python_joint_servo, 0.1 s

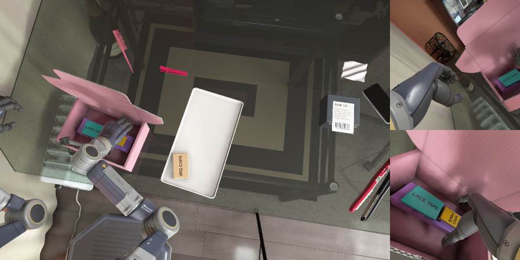R joints 13 36 -60 88 -3 -88 62, 531 -51 808, 2 -1 -100, 97 -25 3, 96, tips 15 -13 123, 21 106 124, 4 106 125, -13 107 121, -28 103 103. L joints -17 36 35 118 11 -99 -31, 520 211 1003, 33 -9 -94, -91 24 -34, 35, tips 15 -22 124, 21 -72 126, 4 -72 125, -12 -73 122, -27 -75 109. Torso joints 544. Base. Camera 282 -375 1919, 26 3 -96, 10 -99 -1
right.servo_j([0.222, 0.633, -1.051, 1.542, -0.047, -1.544, 1.077])
right.gripper.move(0.096)
right.move_thumb(0.015, -0.013, 0.123)
right.move_index(0.021, 0.106, 0.124)
right.move_middle(0.004, 0.106, 0.125)
right.move_ring(-0.013, 0.107, 0.121)
right.move_little(-0.028, 0.103, 0.103)
left.servo_j([-0.296, 0.623, 0.616, 2.052, 0.187, -1.724, -0.533])
left.gripper.move(0.035)
left.move_thumb(0.015, -0.022, 0.124)
left.move_index(0.021, -0.072, 0.126)
left.move_middle(0.004, -0.072, 0.125)
left.move_ring(-0.012, -0.073, 0.122)
left.move_little(-0.027, -0.075, 0.109)
torso.move(0.544)
base.move(0.000, 0.000, 0.000)

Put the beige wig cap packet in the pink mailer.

right.servo_j([0.215, 0.648, -1.038, 1.558, -0.037, -1.571, 1.069])
right.move_index(0.022, 0.106, 0.124)
right.move_little(-0.028, 0.105, 0.102)
left.move_thumb(0.015, -0.022, 0.125)
